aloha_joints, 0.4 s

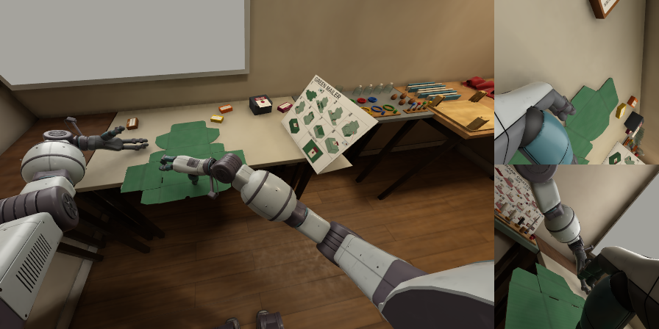R joints 44 18 -45 108 46 -39 -22, 630 195 61, 35 48 -80, 29 76 58, 119, tips 22 -13 152, 30 130 154, 6 130 155. L joints 74 28 3 25 79 -99 56, 860 410 107, 1 -98 20, -37 18 91, 119, tips 22 14 152, 30 -130 154, 6 -130 154. Torso joints 503. Base. Head -10 50. Camera 176 -13 618, 63 -11 -77, -17 -98 0
[1.296, 0.496, 0.055, 0.437, 1.376, -1.726, 0.971, 1.00, 0.022, 0.014, 0.152, 0.030, -0.130, 0.154, 0.006, -0.130, 0.154, 0.763, 0.309, -0.791, 1.883, 0.796, -0.674, -0.377, 1.00, 0.022, -0.013, 0.152, 0.030, 0.130, 0.154, 0.006, 0.130, 0.155, 0.503, 0.000, 0.000, 0.000, -0.174, 0.874]

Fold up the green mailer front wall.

[1.250, 0.480, 0.075, 0.514, 1.388, -1.719, 1.048, 1.00, 0.022, 0.013, 0.152, 0.030, -0.130, 0.154, 0.006, -0.130, 0.154, 0.752, 0.318, -0.811, 1.848, 0.821, -0.625, -0.415, 1.00, 0.022, -0.013, 0.152, 0.030, 0.129, 0.154, 0.006, 0.130, 0.155, 0.503, 0.000, 0.000, 0.000, -0.174, 0.874]
